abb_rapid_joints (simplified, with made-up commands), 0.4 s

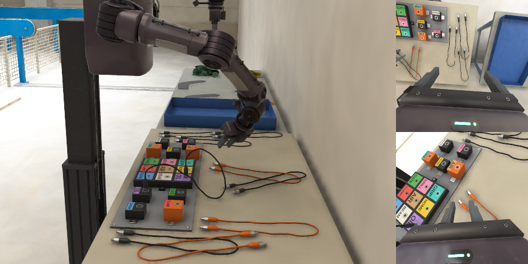R joints 79 8 -121 70 -38 37 -143, 403 73 108, -44 47 -76, 81 58 -11, 32. L joints 11 136 -19 107 -70 42 102, 343 510 454, 0 0 -100, 0 100 0, 110. Torso joints 926. Base. Camera 385 -1541 670, -5 95 -31, 100 6 2
T_ROB_R: MoveAbsJ [78.9,8.3,-121.0,69.8,-38.4,37.2,-143.0], v10, fine, tool0;
T_ROB_R: g_MoveTo 32.3;
T_ROB_L: MoveAbsJ [10.6,136.4,-19.5,107.0,-69.7,41.7,102.2], v10, fine, tool0;
T_ROB_L: g_MoveTo 110.0;
Set_torso [926.3];
Set_base [0.0,0.0,0.0];

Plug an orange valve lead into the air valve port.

T_ROB_R: MoveAbsJ [71.2,-9.5,-132.6,41.1,-32.6,51.8,-155.1], v300, fine, tool0;
T_ROB_L: MoveAbsJ [10.9,136.5,-19.3,107.4,-69.8,41.7,102.4], v10, fine, tool0;
Set_base [0.1,0.0,0.0];
